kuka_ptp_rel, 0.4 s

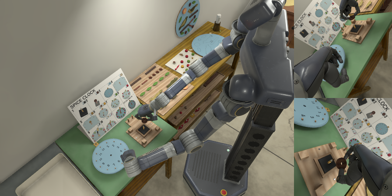R joints -13 41 -60 52 2 -58 63, 537 98 84, 0 -1 -100, 99 11 0, 19, tips 16 23 107, 17 70 108, 6 45 63, -10 42 56, -22 42 51. L joints 32 37 12 52 30 -92 -95, 503 394 116, 0 0 -100, -59 81 0, 9, tips 17 -30 106, 18 -64 108, 6 -44 74, -10 -40 66, -21 -39 59. Torso joints 746. Base. Camera 204 840 1296, 24 -59 -77, -95 -30 -7

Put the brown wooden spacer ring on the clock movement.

R: PTP_REL {A1 -5.46, A2 3.31, A3 0.80, A4 -6.36, A5 2.71, A6 2.67, A7 0.32}
R: GRIP(4.4)
L: PTP_REL {A1 -0.12, A2 -0.10, A3 -0.01, A4 0.55, A5 0.00, A6 -0.29, A7 0.30}
L: GRIP(8.5)
SET_torso({t1 -1.6})
